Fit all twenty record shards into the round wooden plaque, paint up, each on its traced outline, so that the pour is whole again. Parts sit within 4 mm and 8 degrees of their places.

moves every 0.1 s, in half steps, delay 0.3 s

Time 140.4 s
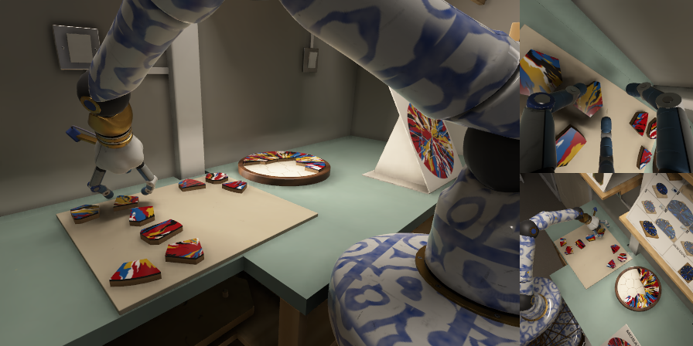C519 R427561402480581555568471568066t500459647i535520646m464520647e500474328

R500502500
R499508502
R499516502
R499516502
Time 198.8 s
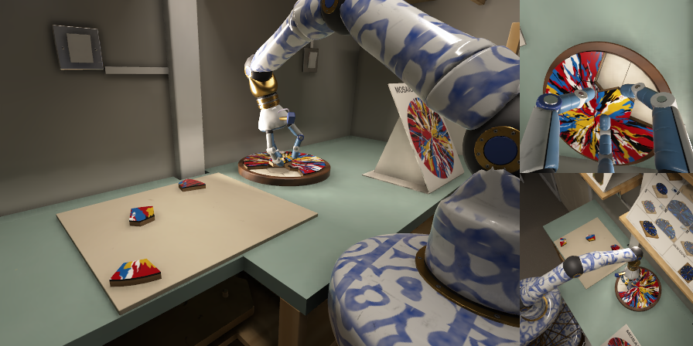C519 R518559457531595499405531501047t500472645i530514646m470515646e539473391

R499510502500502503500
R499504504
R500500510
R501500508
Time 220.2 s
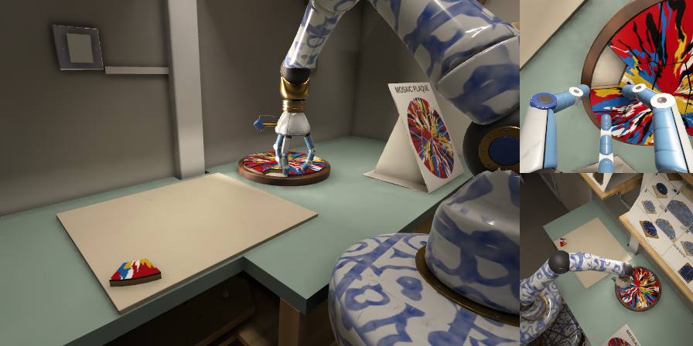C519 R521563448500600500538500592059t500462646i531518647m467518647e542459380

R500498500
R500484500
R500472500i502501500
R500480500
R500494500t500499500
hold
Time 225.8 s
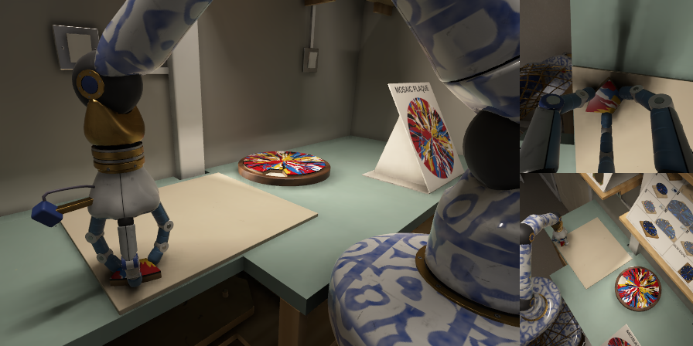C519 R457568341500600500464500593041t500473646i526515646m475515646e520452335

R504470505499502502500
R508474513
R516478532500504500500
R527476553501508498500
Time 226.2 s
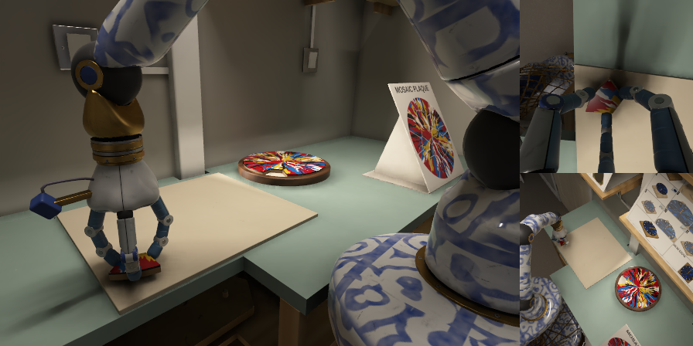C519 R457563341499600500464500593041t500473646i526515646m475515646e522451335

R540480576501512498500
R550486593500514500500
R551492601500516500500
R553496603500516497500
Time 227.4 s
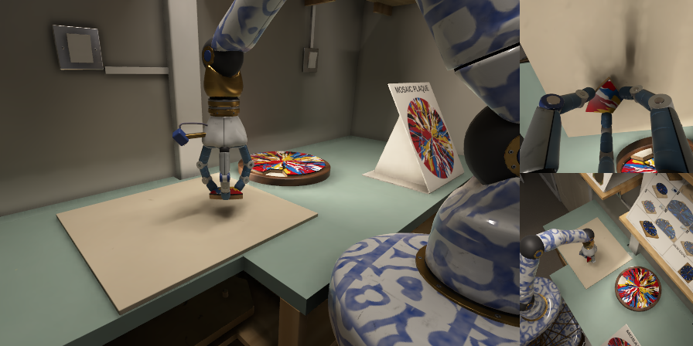C519 R486558399500600499493501600041t500473646i526515646m475515646e536447355

R554500604501516498500
R554502604501516498500
R551502599502516501500
R547506593502514501500
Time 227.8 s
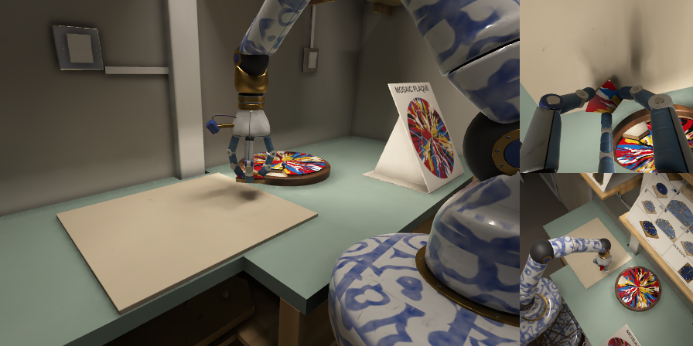C519 R498558422500600499506501600041t500473646i526515646m475515646e537451366

R541508579503512500500
R529510557503508500500
R519506535
R508502513500502500500i492497498m506495498
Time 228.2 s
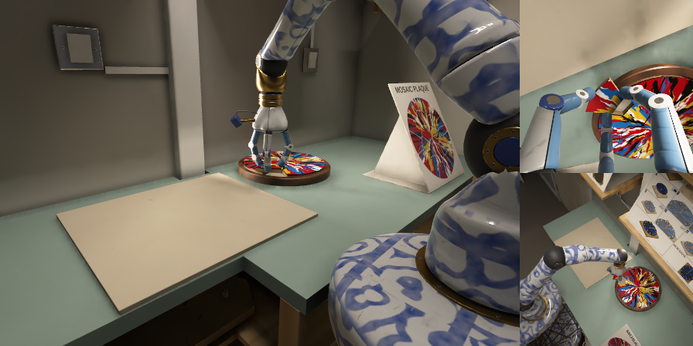C519 R508559443500600500516500599041t500473646i526515646m475515646e538458377

hold
R498500499
R500500500502500501500
hold
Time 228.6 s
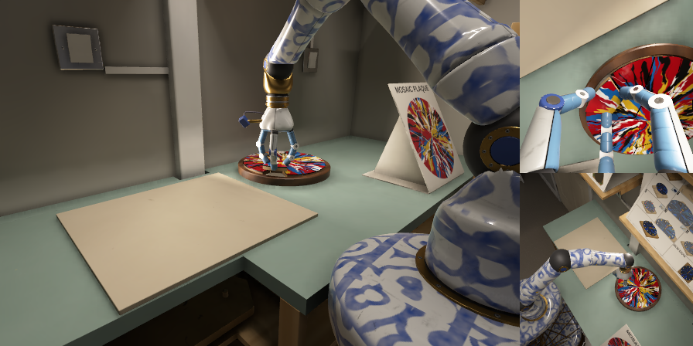C519 R511560447500600500519500598041t500473646i525516646m475514646e539461380

hold
R500504497501498498500
R498510496502496497500t500505499i494495498m507497498
R498510496
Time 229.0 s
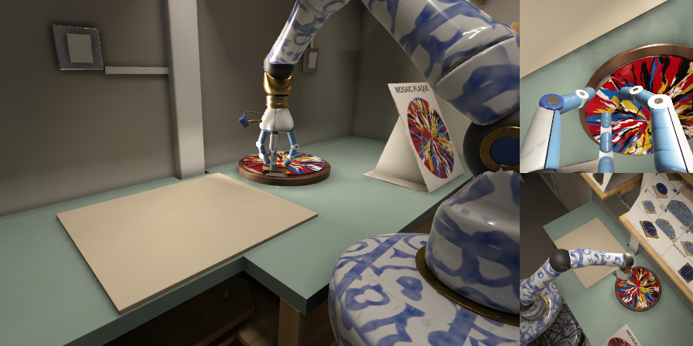C519 R511560447499600500519500598041t500472646i525516646m474514646e539460380

R500508500
R504504505
R504502508
hold
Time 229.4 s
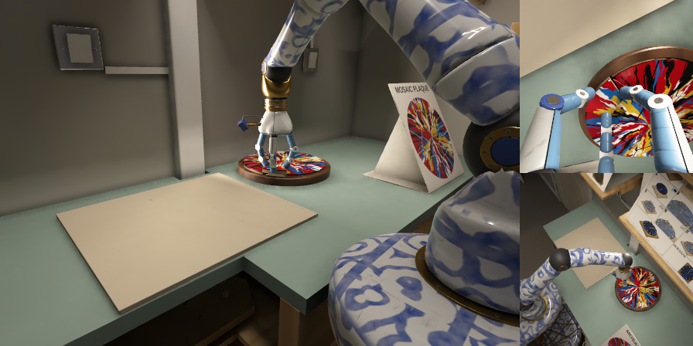C519 R511562447501600501517499599041t500472647i525515646m475514646e538461380

hold
R498498499
hold
hold
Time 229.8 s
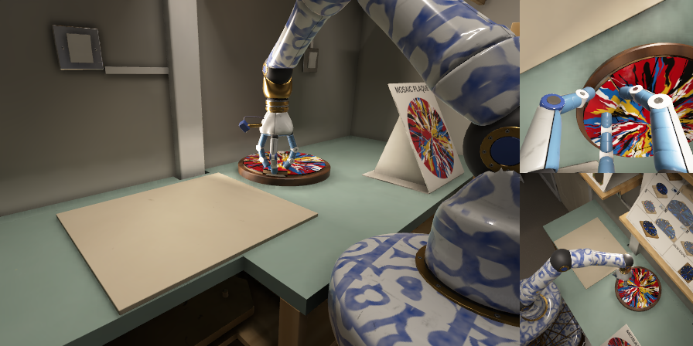C519 R511562448501600501517499599041t500472647i525515646m475514646e538461381

hold
Rt500503499i496498499m503498499
Rt500499500i499500500m501500500
Ri501500500m499501500
Rt500498500i502501500m499501500
Rt500498500i502501500m498501500
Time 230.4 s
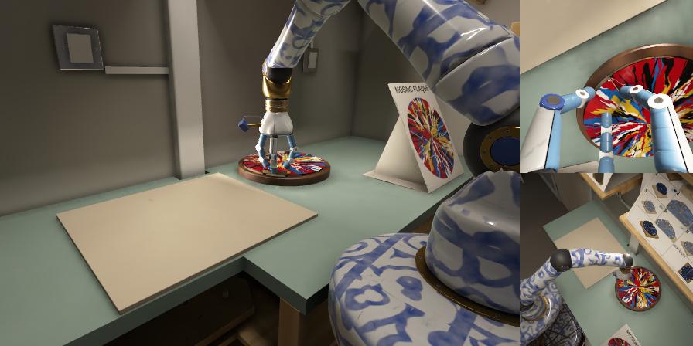C519 R511562448501600501517499599042t500472647i526515647m474515647e538461380

Rt500497500i502501500m497501500
Rt500495500i503502500m497502500
Ri502501500
hold
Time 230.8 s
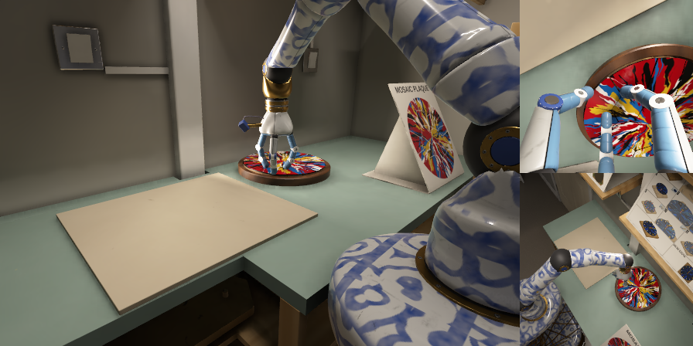C519 R511562448501600501517499599047t500469647i528516647m472516647e538461380

hold
R500492500
R500478500
R501474498
hold
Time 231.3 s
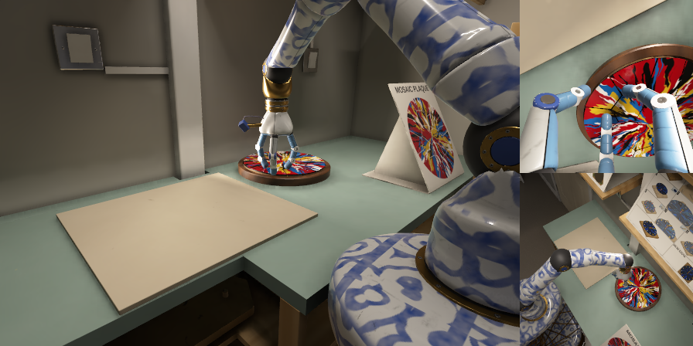C519 R511562448501600501517499599053t500465647i530517647m470517647e538461380

R500498500
hold
hold
R510486507501506506500t500496500i504503500m495502500
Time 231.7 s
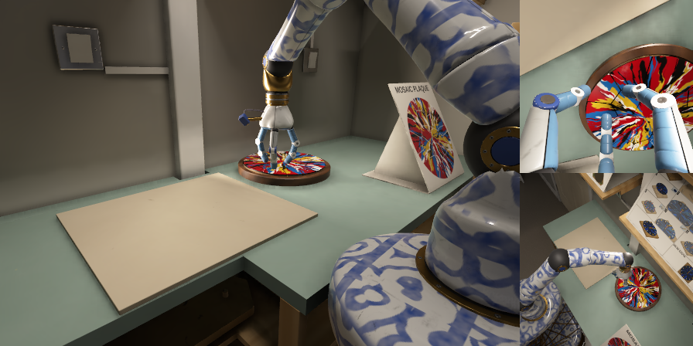C519 R511558448501600501517498599053t500465647i530517647m470517647e539460379

R520470517502512511500t500490500i509505500m491505500
R532452527501518516500t500485500i513508500m486508500
R539440535501526518500t500483500i516509500m485509500
R544432541500530523500t500482500i517509500m484509500
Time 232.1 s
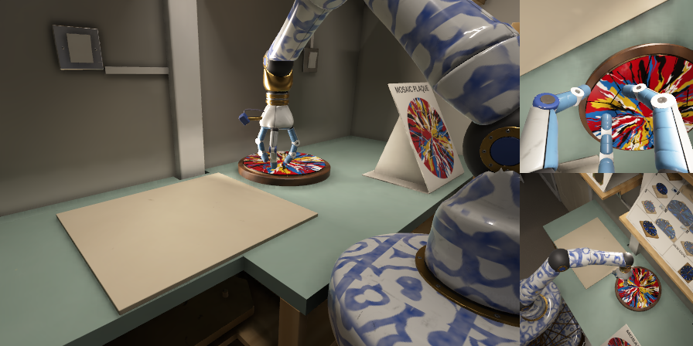C519 R512556449498600502520499598057t500463647i532518647m468518647e542458379

R546428542499530524500
R546426542499530524500t500493499
R547430541496530525500
R544434538496528525500
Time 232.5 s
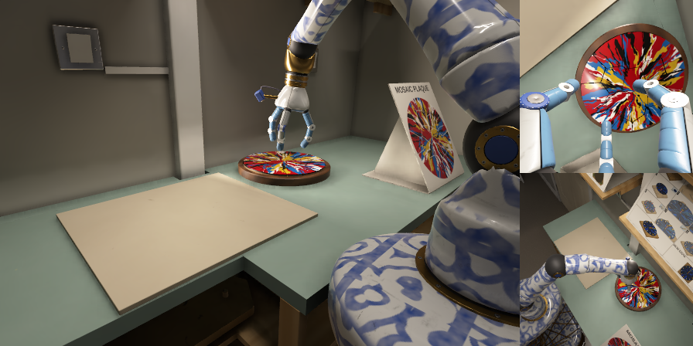C519 R520543457483599504539503592098t500442647i550528647m451528647e551454380

R538440536496524522500
R529454527495518516500
R521470519496512512500m499501500
R512484511498508506500
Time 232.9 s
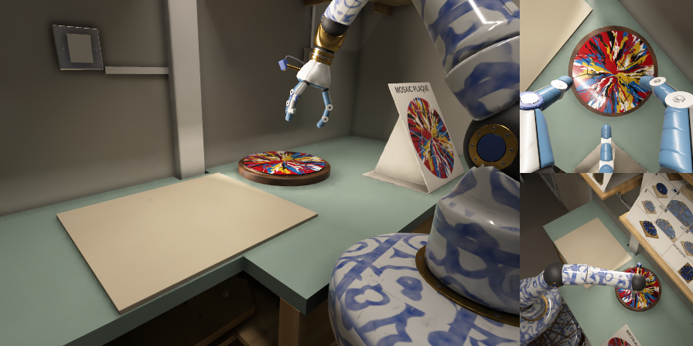C519 R530527466467594507557514581107t500438646i554530647m447530647e560454382

R503494502500502503500
hold
hold
hold
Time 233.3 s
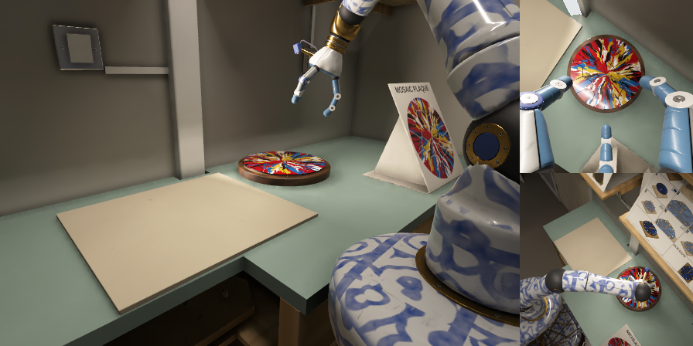C519 R533521470460592508562520576108t500438646i554530647m446531647e562455384

hold
R500500500
hold
hold
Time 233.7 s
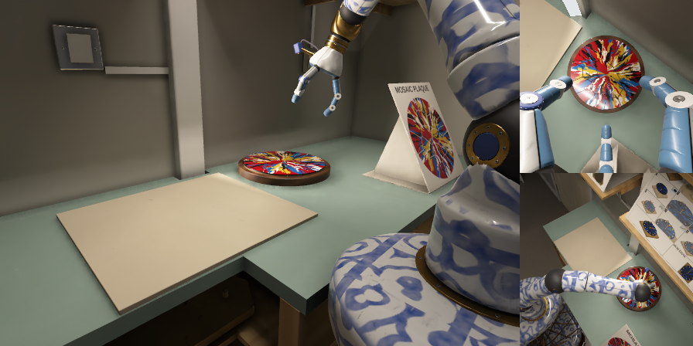C519 R533521470460591508562520576108t500438646i554530647m446531647e563455383

hold
R500500500
hold
hold
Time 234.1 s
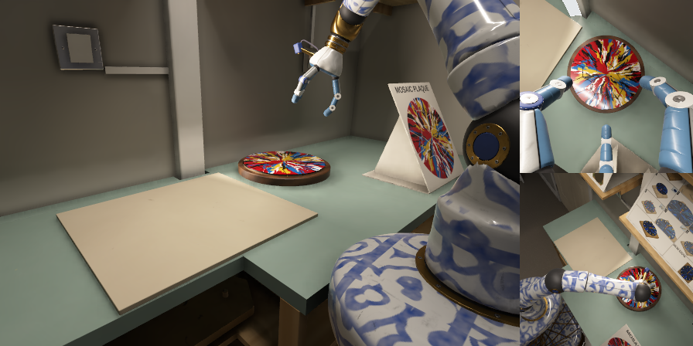C519 R533521470460591508562520576108t500438646i554530647m446531647e563455383

hold
hold
hold
hold
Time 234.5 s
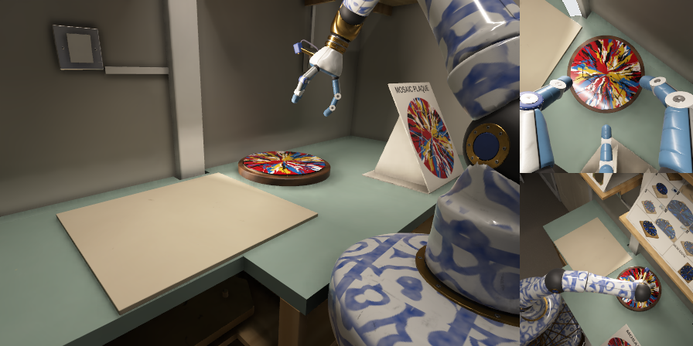C519 R533521470460591508562520576108t500438646i554530647m446531647e563455384

done
